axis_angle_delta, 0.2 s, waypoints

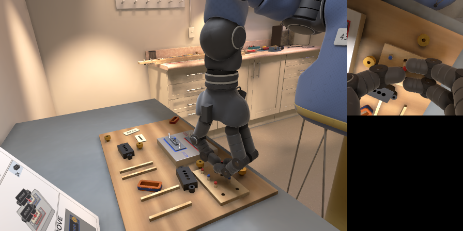R 536 -12 42, 0 0 -100, -37 93 0, 0, tips 0 -11 158, 15 10 160, -15 8 159. Camera 749 333 319, -30 -89 -36, -94 34 -6

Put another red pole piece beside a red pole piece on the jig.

position: -0.1 -1.7 2.8; rotation: 0.01 0.02 1.00 5.6; thumb: 0.0 0.1 -0.1; index: 0.0 -0.2 -0.1; middle: 0.0 0.0 0.0
